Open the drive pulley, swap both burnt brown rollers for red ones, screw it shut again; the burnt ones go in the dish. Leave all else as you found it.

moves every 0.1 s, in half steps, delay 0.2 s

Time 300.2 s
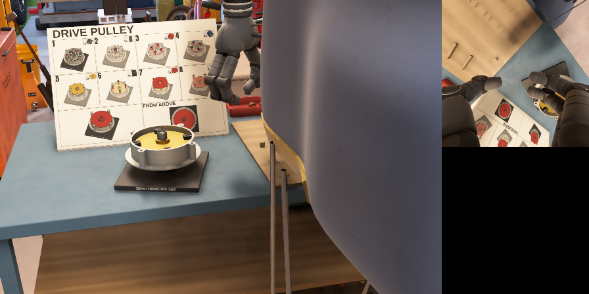C525 R511599523500600502438502421047t500464659i515534660m485534660e597464553

R614508554500512500500e629510499
R613514556498512498500e624508494
R609516559498512498500e615510488
R606520562500512500500e616514483
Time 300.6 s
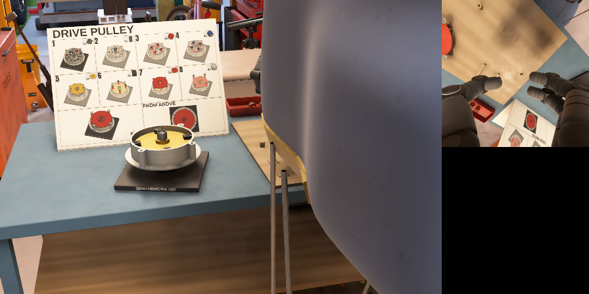C525 R536601535500600501432501427047t500464659i515534660m485534660e625465554

R603520566500510500500e610516479
R603524568500510498500e604520478
R600526571500512498500e597522477
R598528571502512500500e599546473
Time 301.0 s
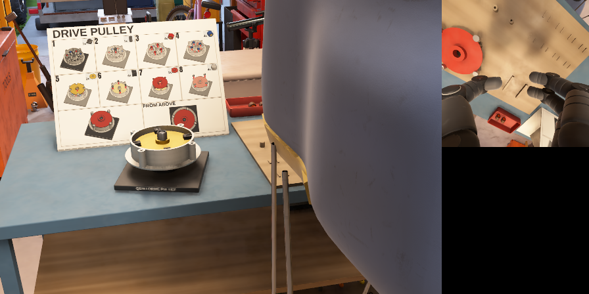C525 R559605549500600500426500433047t500464659i515534660m485534660e650467551

R598528571502512500500e602556470
R593530566500510500500
R578528557500508500500
R557526542502508498500
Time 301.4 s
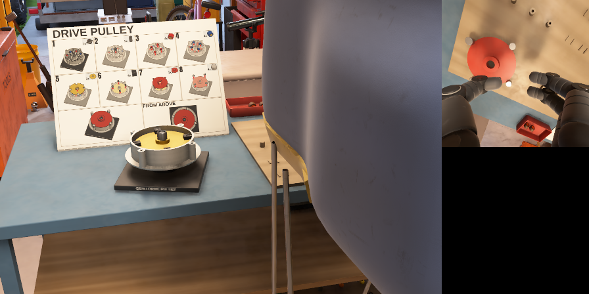C525 R581612564500600500420500439047t500464659i515534660m485534660e671475545

R534522523
R513514509
hold
R498498498
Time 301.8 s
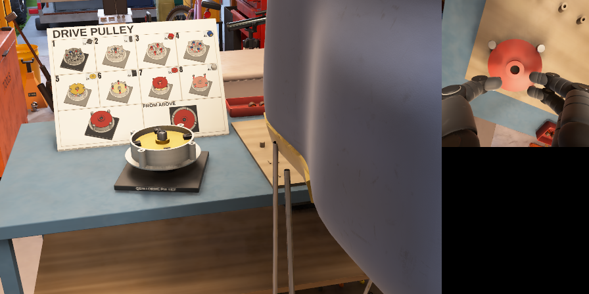C525 R592618572500600500418500443047t500464659i515534660m485534660e680480541

hold
hold
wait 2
R496496497
hold
